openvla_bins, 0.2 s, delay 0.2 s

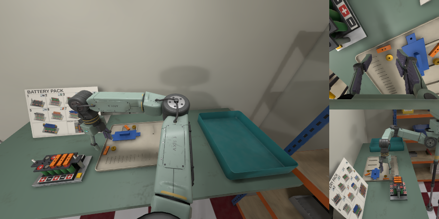R -320 167 583, 0 81 58, 33 -55 77, 63. Base. Camera 562, 0 -81 -58

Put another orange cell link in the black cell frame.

128 138 135 128 120 123 135 128 128 128
